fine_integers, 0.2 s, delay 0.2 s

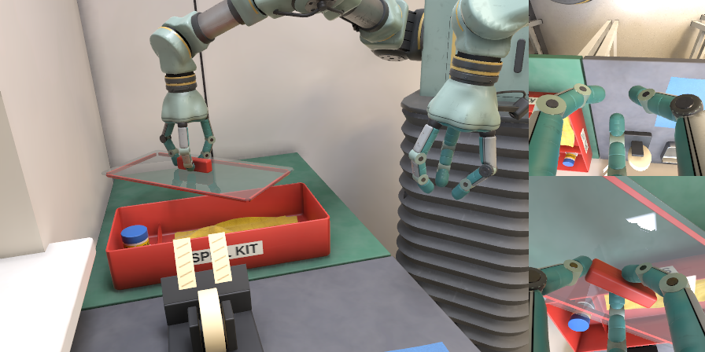R 489 -470 131, 0 0 -100, -10 99 0, 30, tips 0 -38 146, 13 7 146, -14 8 146. L 467 26 170, 7 -15 -99, 20 97 -14, 30, tips 0 23 147, 20 -11 146, -20 -11 146. Base. Camera 1101 194 435, -74 -57 -36, -59 80 -7
48867,-46972,13149,-1612,31343,45,3015,0,-3752,14557,1321,709,14582,-1445,841,14559,46710,2598,17002,3001,30368,-2251,3006,0,2324,14663,1990,-1141,14646,-1990,-1134,14628,0,0,0

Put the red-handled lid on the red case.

52128,-41129,13229,-6658,30709,91,1520,0,-1606,13870,-1382,-654,12678,1256,-359,12758,46711,2600,17001,3004,30363,-2263,3064,0,2381,14670,2026,-1211,14671,-2048,-1182,14648,1,-3,-1
